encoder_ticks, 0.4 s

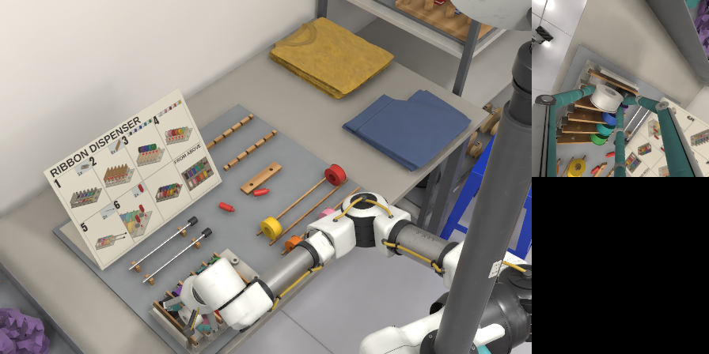R joints 74 -11 -92 103 43 -96 88, 463 311 116, 45 17 -88, 81 33 48, 42, tips 0 -61 200, 10 4 200, -10 4 200. Torso joints 328. Base. Camera -334 449 1449, 61 -26 -75, -40 -92 0
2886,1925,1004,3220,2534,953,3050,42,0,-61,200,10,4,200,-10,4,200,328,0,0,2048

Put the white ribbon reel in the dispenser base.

2882,1925,1000,3220,2527,958,3052,27,0,-51,200,10,-2,199,-9,-2,198,328,0,0,2048
